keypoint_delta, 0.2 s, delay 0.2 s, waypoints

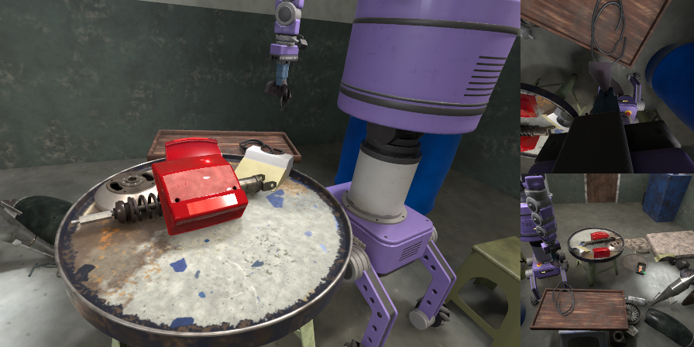R 89 169 1065, 0 100 0, 72 0 70, 3. Base. Camera 870, 4 46 89, 100 -8 0

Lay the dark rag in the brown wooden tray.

R500500499496500497503500503 B572500507
